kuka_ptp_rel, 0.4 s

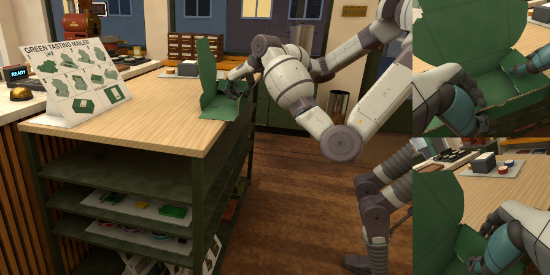R joints 66 36 -50 117 12 -91 130, 762 -105 910, 52 46 -73, 50 -85 -18, 41, tips 30 27 153, 30 91 154, 6 86 153. L joints 55 21 -26 117 30 -94 49, 685 41 910, -9 -35 -93, -99 -2 11, 21, tips 22 -39 150, 30 -74 151, 6 -86 152. Torso joints 446. Base. Camera 469 1294 1240, 26 -88 -39, -96 -29 1

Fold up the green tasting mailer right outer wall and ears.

R: PTP_REL {A1 0.02, A2 -0.08, A3 -0.04, A4 -0.05, A5 -0.05, A6 -0.04, A7 -0.01}
R: GRIP(25.9)
R: SET_thumb({thumb_x 0.7, thumb_y 2.2, thumb_z -1.0})
R: SET_index({index_x 0.0, index_y -2.1, index_z -0.5})
R: SET_middle({middle_x 0.0, middle_y -1.6, middle_z -0.5})
L: PTP_REL {A1 -2.88, A2 -3.62, A3 -0.62, A4 2.22, A5 -3.89, A6 6.53, A7 2.66}
L: GRIP(7.5)
L: SET_thumb({thumb_x -0.7, thumb_y -0.8, thumb_z 0.7})
L: SET_index({index_x 0.0, index_y 3.3, index_z 0.3})
L: SET_middle({middle_x 0.0, middle_y 5.4, middle_z 0.2})
